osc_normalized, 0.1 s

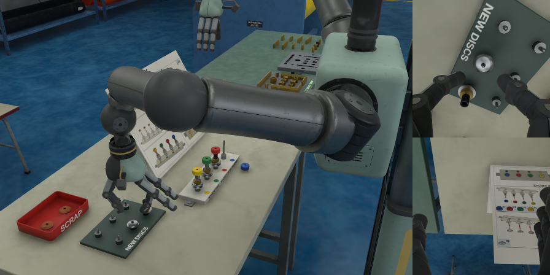R 529 -399 304, 0 0 -100, 0 100 0, 126, tips 0 -75 145, 23 74 147, 0 74 147, -23 74 147. L 527 269 72, -4 0 -100, 96 29 -3, 37, tips 0 28 145, 23 -103 129, 0 -26 147, -23 -103 129. Base. Camera 89 1028 701, 27 -84 -46, -95 -30 -1

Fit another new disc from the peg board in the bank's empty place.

[0.000, 0.000, 0.000, 0.000, 0.000, 0.000, -1.00, 0.000, 0.000, 0.000, 0.000, 0.000, 0.000, 0.000, 0.000, 0.000, 0.000, 0.000, 0.000, 0.002, 0.000, -0.041, 0.000, 0.000, 0.000, 0.41, 0.000, 0.000, 0.000, 0.000, 0.000, 0.000, 0.000, 0.000, 0.000, 0.000, 0.000, 0.000, 0.000, 0.000, 0.000]
